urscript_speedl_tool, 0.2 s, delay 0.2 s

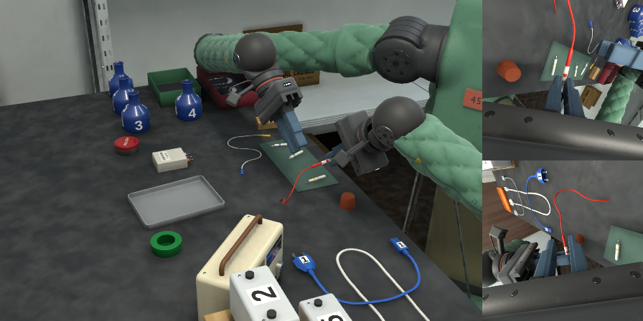R 106 564 1039, 39 68 -62, -37 73 57, 20. L 181 593 1032, -39 69 62, -37 -73 58, 6. Camera 693, -1 50 87, 100 1 0

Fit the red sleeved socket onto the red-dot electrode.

speedl(in_tool([0.000, -0.001, 0.001, 0.00, 0.00, 0.00]), a=5) # right
rq_move(210) # right
speedl(in_tool([0.001, 0.002, 0.002, 0.00, 0.00, 0.00]), a=5) # left
rq_move(255) # left
